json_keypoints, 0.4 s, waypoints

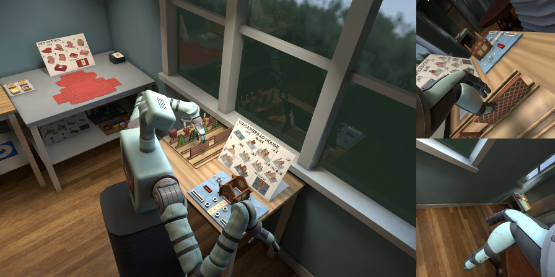R 307 -516 278, 0 0 -100, 70 -71 0, 81, tips 13 -10 103, 18 89 104, 3 90 105. L 415 314 119, 0 0 -100, -28 96 0, 21, tips 13 -22 105, 18 -57 105, 3 -56 105. Base. Camera -182 -951 1297, 35 68 -64, 91 -42 5
{"right": {"points": [307.0, -515.9, 398.3, 271.8, -480.2, 278.2, 342.2, -552.0, 278.4], "thumb": [12.6, -10.3, 103.3], "index": [17.8, 89.0, 104.3], "middle": [3.4, 89.6, 105.3]}, "left": {"points": [414.5, 314.5, 238.9, 409.3, 334.0, 118.8, 420.7, 294.4, 119.0], "thumb": [12.8, -22.5, 104.6], "index": [17.8, -56.6, 105.5], "middle": [3.3, -56.0, 105.3]}, "base": [0.0, 0.0, 0.000]}

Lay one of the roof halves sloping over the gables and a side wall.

{"right": {"points": [306.7, -515.9, 398.3, 271.5, -480.1, 278.3, 341.9, -552.0, 278.4]}, "left": {"points": [415.0, 312.4, 204.5, 408.6, 332.8, 84.5, 420.2, 292.5, 84.4], "thumb": [12.9, -22.3, 104.7], "index": [18.3, -57.3, 105.6], "middle": [3.3, -56.7, 105.3]}, "base": [0.1, 0.1, 0.000]}
